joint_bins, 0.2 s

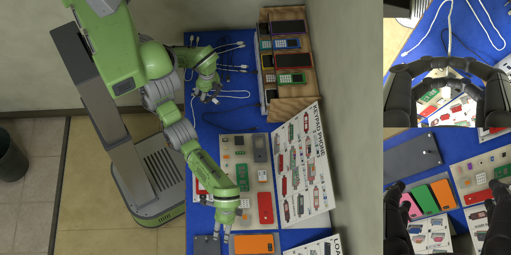R joints 88 -20 82 51 61 -149 -72, 98 -601 1006, 0 0 -100, 70 71 0, 126, tips 18 -74 147, 18 74 147, -18 74 147, -18 -74 147. L joints -56 -21 70 69 110 161 -2, 291 -123 1000, 0 -3 -100, 97 23 0, 0, tips 19 8 131, 18 -5 130, -18 -8 131, -18 7 131. Torso joints 790. Base. Camera -124 -968 2527, 17 44 -88, 88 -47 -6

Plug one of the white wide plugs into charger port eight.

128 128 128 128 128 128 128 255 128 128 128 128 128 128 128 128 128 128 128 128 134 137 114 133 116 137 165 0 128 128 128 128 128 128 128 128 128 128 128 128 128 128 128 128
